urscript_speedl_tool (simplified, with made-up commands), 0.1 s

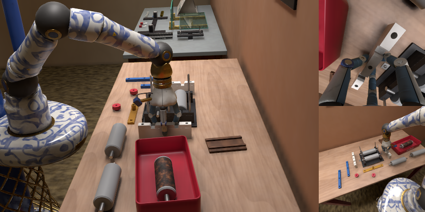R -17 592 1024, 0 100 -9, 6 9 99, 26, tips 0 -16 149, 19 13 147, -19 13 147. Base. Camera 627, -3 44 90, 100 6 0

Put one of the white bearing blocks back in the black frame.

speedl(in_tool([0.000, -0.001, -0.028, 0.00, 0.00, 0.00]), a=5)
rq_move(236)
set_thumb([0.000, 0.000, 0.000])
set_index([0.000, 0.000, 0.000])
set_middle([0.000, 0.000, 0.000])
set_base([0.000, 0.000, 0.00])
